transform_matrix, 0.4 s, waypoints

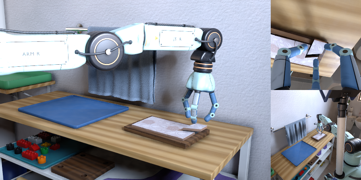R 659 -67 58, -9 0 -100, 11 -99 -1, 54, tips 0 -35 146, 30 17 147, -30 18 146. Base. Camera -7 -793 369, 50 84 -22, 86 -51 1
matrix: 0.990 0.110 -0.092 0.659 0.111 -0.994 0.002 -0.067 -0.091 -0.012 -0.996 0.058; gripper: 0.054; thumb: 0.000 -0.035 0.146; index: 0.030 0.017 0.147; middle: -0.030 0.018 0.146
base: 0.000 0.000 0.000

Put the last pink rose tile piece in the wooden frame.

matrix: 0.989 0.110 -0.094 0.659 0.111 -0.994 0.003 -0.067 -0.093 -0.013 -0.996 0.058; thumb: 0.000 -0.034 0.146; middle: -0.031 0.017 0.146
